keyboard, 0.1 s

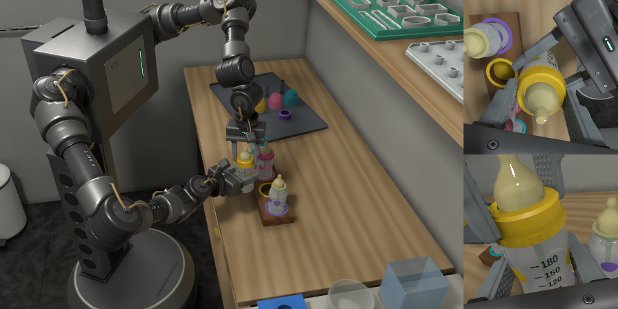R 54 908 1103, 72 20 67, 68 1 -73, 55. L 45 845 1094, 0 100 0, -99 0 12, 52. Base. Camera 1855, 0 61 80, 100 -1 0

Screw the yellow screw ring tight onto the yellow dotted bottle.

R> x10 L> e11 x9
